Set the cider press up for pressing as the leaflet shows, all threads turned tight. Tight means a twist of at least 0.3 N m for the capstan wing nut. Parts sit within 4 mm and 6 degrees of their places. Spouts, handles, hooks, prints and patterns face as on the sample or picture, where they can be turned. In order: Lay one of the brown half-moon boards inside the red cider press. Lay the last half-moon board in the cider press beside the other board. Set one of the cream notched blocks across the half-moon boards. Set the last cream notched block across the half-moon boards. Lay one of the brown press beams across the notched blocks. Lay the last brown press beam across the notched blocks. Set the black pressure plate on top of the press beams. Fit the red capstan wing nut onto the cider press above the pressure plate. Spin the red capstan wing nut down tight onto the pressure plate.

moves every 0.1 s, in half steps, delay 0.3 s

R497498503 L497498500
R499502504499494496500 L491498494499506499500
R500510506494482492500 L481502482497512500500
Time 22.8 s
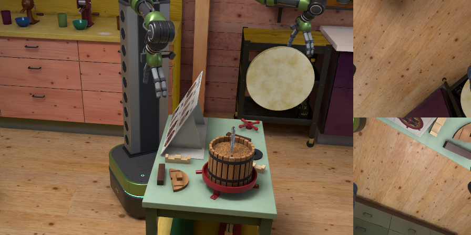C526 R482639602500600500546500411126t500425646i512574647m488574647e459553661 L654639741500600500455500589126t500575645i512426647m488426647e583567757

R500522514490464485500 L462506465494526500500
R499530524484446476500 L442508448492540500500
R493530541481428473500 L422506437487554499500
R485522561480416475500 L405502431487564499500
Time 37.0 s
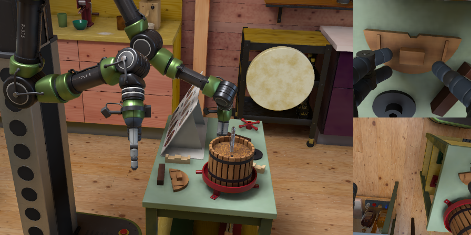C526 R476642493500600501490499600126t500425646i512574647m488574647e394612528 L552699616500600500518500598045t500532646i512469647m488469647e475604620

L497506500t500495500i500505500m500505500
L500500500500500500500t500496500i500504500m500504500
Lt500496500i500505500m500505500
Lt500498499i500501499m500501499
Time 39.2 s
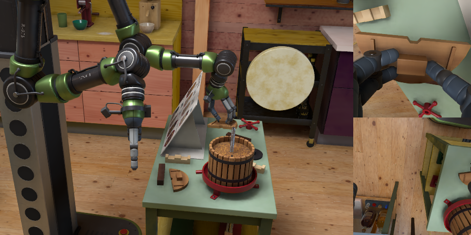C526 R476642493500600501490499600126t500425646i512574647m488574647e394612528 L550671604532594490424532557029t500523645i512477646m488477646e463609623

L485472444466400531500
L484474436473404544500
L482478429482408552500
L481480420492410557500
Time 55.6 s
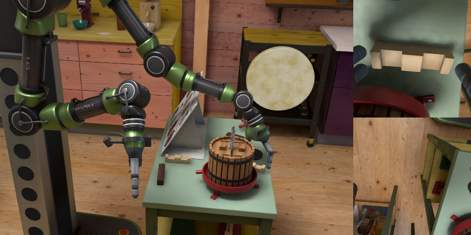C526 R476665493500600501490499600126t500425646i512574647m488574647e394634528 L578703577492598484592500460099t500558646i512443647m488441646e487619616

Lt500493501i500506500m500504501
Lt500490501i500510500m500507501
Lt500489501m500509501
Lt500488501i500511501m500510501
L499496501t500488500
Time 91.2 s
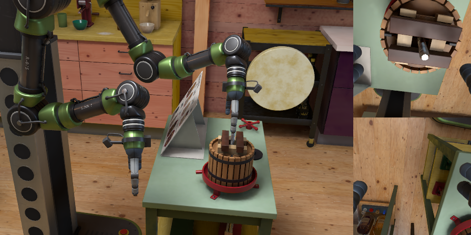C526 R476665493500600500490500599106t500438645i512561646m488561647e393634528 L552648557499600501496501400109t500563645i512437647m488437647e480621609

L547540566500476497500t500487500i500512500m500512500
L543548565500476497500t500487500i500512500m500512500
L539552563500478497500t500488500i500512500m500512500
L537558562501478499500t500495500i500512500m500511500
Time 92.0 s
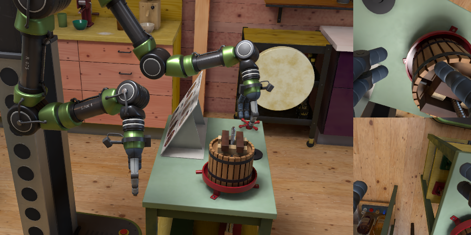C526 R476665493500600500490500599106t500438645i512561646m488561647e393634528 L569659579499600500523500403051t500534645i512465647m488466647e484621618

L524570552500484497500t500496499i500504499m500503499
L523572551501486499500t500500501i500501500m500501500
L522572549500490500500t500500501
L519570547500492500500
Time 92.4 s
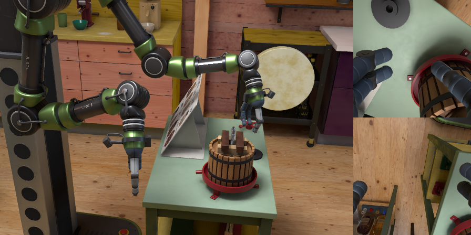C526 R476665493500600500490500599106t500438645i512561646m488561647e393634528 L575671589499600500534500406044t500531645i512469647m488470647e484621622

L517568542501492499500
L513560535501492499500t500500499
L510548527
L507534518499496499500
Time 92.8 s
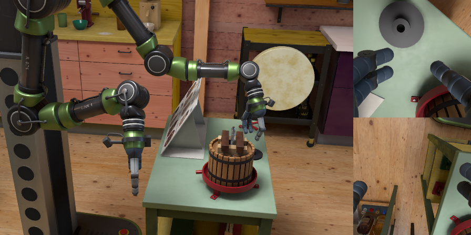C526 R476665493500600500490500599106t500438645i512561646m488561647e393634528 L579684597499600500541500409043t500530646i512471647m488471646e487620625

L504522513
L503512506
hold
hold
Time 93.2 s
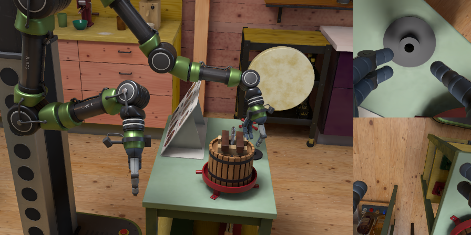C526 R476665493500600500490500599106t500438645i512561646m488561647e393634528 L581694603499600500545501410043t500530645i512471647m488471647e490618627

hold
hold
hold
L499512501
L497526503
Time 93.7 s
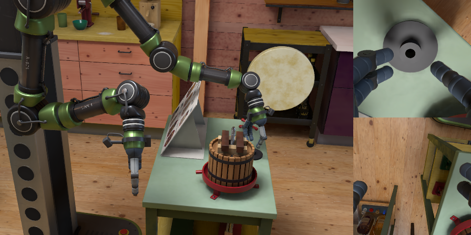C526 R476665493500600500490500599106t500438645i512561646m488561647e393634528 L582695603500600500545500411043t500530645i512471647m488471647e491617627

L497538503500498500500
L497542503t500497500i500504500m500504500
L499538501t500493500i500507500m500507500
L500528500t500497500i500503500m500503500
L497516500t500498500i500503500m500502500
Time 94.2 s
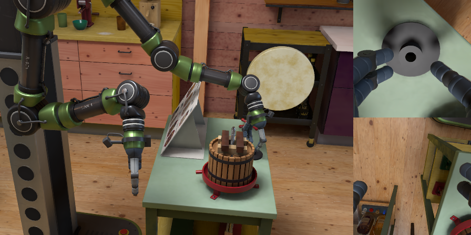C526 R476665493500600500490500599106t500438645i512561646m488561647e393634528 L582699604500600500545500411043t500530645i512471647m488471647e492616627

Lt500496500i500505500m500505500
L497500500m500505500
Li500505500m500505500
Lt500499500i500501500m500501500
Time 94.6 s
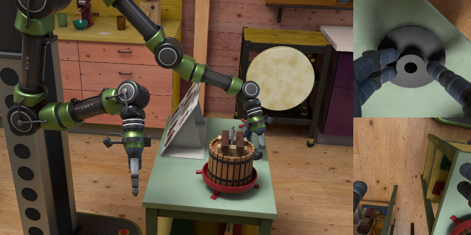C526 R476665493500600500490500599106t500438645i512561646m488561647e393634528 L582705604500600500546500411034t500526645i512475647m488475647e496613627

Lt500496499i500504499m500504499
Lt500492497i500507497m500507497
L499496499t500490496i500508497m500508497
L499480499t500490497i500509498m500509498
L499456499i500508498
L496420496
L493388490
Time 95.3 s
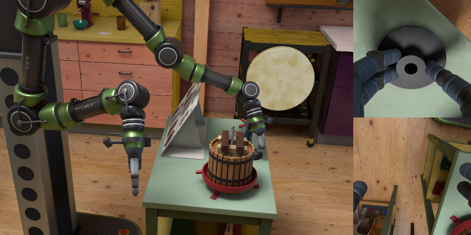C526 R476665493500600500490500599106t500438645i512561646m488561647e393634528 L582706604500600500546500411026t500522645i512479646m488479646e496613627

L484366479501502499500
L479358465500504500500
L470360451500506500500
L464366439500508500500
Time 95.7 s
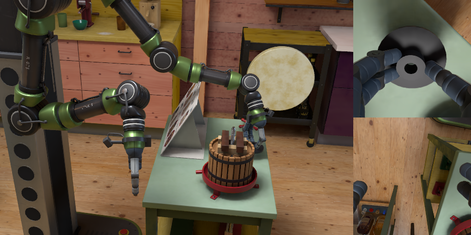C526 R476665493500600500490500599106t500438645i512561646m488561647e393634528 L582695603500600500546500411025t500522645i512480647m488479647e490618627

L456374425500512500500
L451384416500514500500
L446394404500516500500
L441404397500518500500
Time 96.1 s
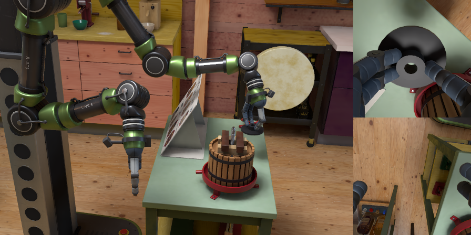C526 R476665493500600500490500599106t500438645i512561646m488561647e393634528 L577671595501600500543500410025t500522645i512480647m488479647e484622624

L437418390500520503500
L433432386500522503500
L433454386499522501500
L437474393500522500500
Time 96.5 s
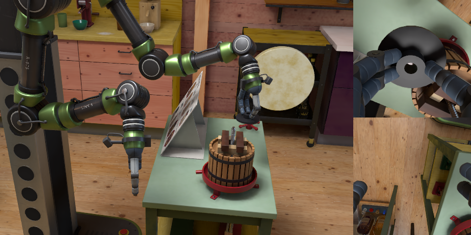C526 R476665493500600500490500599106t500438645i512561646m488561647e393634528 L568652579501600500534500406025t500522645i512480647m488479647e482622618

L451494418500518500500
L466506447500512500500
L483508475
hold
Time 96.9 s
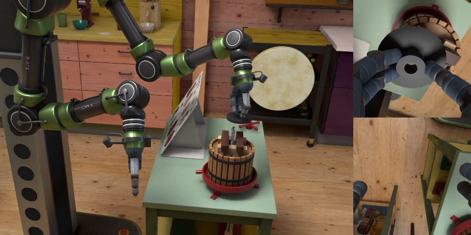C526 R476665493500600500490500599106t500438645i512561646m488561647e393634528 L557643559500600501521500402025t500522645i512480647m488479647e481621610

L497498500
hold
hold
hold
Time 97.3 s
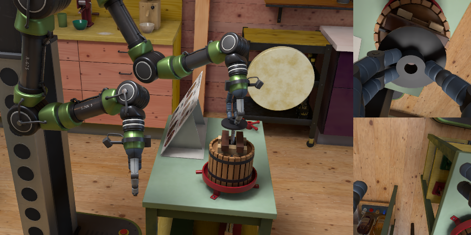C526 R476665493500600500489500599106t500438645i512561646m488561647e393634528 L553645552500600501516501401025t500522645i512480647m488479647e479621607

L499502501500502503500
L500510500503502506500
L500520500
L499528501
L497534500
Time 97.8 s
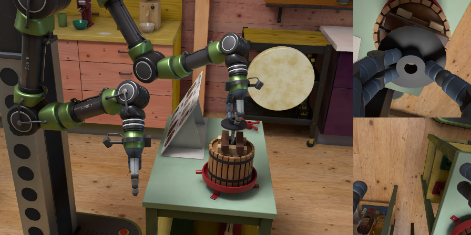C526 R476665493500600500490500599106t500438645i512561646m488561647e393634528 L553645552499600501516501401025t500522645i512480647m488479647e479621607

L496534501
L497534500
L497532503
L499526501m500509496
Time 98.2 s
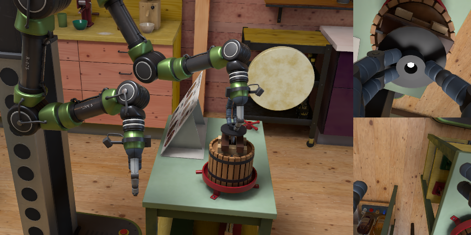C526 R476665493500600500490500599106t500438645i512561646m488561647e393634528 L553651551498600502515502401025t500522645i512480647m488479647e479621607

L499514501
L499504501
hold
hold
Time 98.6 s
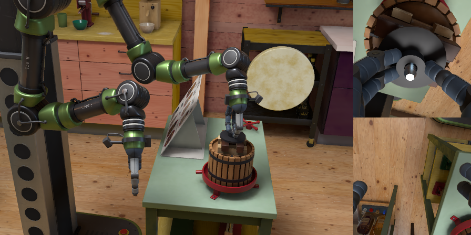C526 R476665493500600500490500599106t500438645i512561646m488561647e393634528 L553657552498600502515502401025t500522645i512480647m488479647e478622608

hold
L499500501t500495499i500504499m500504499
Lt500499500i500501500m500500501
Lt500502500i500498500m500499500
L499494501t500503500i500497500m500497500
L499480501t500504500i500496500m500496500
L500462503500498500500t500499500i500501500m500500499
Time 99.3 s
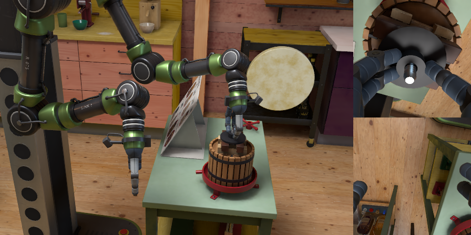C526 R476665493500600500490500599106t500438645i512561646m488561647e393634528 L553658552498600502515502401026t500522645i512480647m488479646e477623608

L510454515500496500500t500507500i500491500m500493500
L523456534500492500500t500508500i500491500m500492500
L540480565500484500500
L553504594500478500500m500495500
